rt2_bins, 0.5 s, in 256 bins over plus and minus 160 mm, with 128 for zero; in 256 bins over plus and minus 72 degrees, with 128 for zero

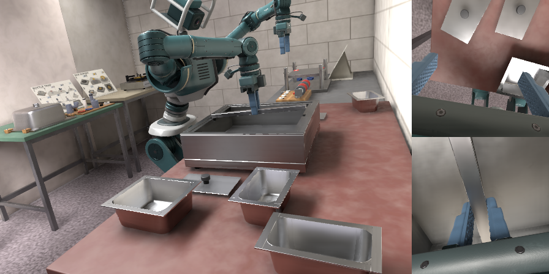R 406 -278 142, 6 0 -100, 1 100 0, 19. L 421 231 298, 0 0 -100, 0 -100 0, 110. Base. Camera 698 -1274 383, -43 86 -29, 90 40 -14

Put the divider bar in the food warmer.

0 125 127 119 129 134 128 255 128 128 128 128 128 128 0 128 128 128
